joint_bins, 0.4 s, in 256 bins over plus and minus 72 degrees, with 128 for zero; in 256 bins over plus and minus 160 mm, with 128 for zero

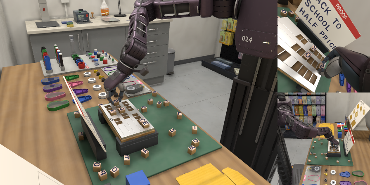R joints 80 65 -106 109 41 -61 75, 483 -299 91, -10 -8 -99, 97 -24 -8, 8, tips 12 25 104, 13 52 105, 5 38 52, -8 35 47, -18 35 43. Torso joints 745. Base. Camera 867 298 491, -57 -68 -46, -77 64 0

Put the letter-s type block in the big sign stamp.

124 133 129 132 118 135 136 0 128 128 128 128 128 128 128 128 128 128 128 128 128 128 128 128 128 128 128
